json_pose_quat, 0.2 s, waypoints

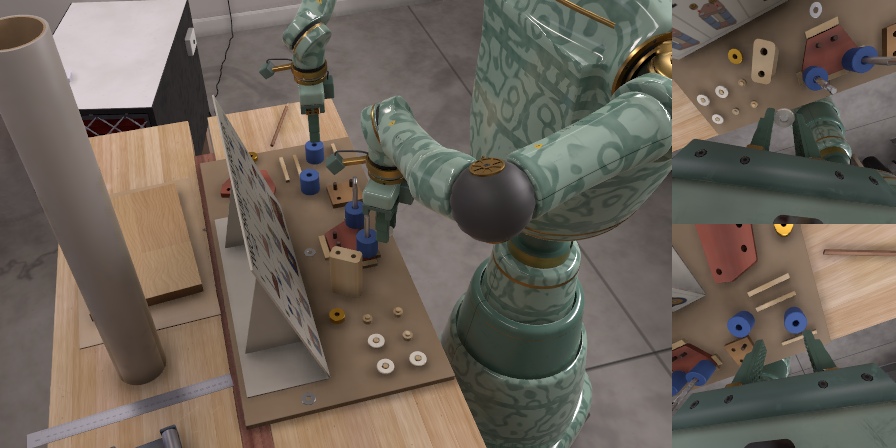R 367 -325 114, -1 0 -100, -26 -97 1, 52. L 353 35 147, 1 1 -100, -65 -76 -1, 27. Base. Camera 679 791 959, -21 -68 -70, -94 33 -3
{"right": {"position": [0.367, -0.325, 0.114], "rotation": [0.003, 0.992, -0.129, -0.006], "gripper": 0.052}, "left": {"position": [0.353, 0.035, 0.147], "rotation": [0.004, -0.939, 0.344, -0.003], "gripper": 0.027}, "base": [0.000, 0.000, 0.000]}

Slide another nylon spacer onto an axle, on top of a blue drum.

{"left": {"position": [0.351, -0.018, 0.169], "rotation": [0.003, -0.938, 0.348, -0.003], "gripper": 0.000}}
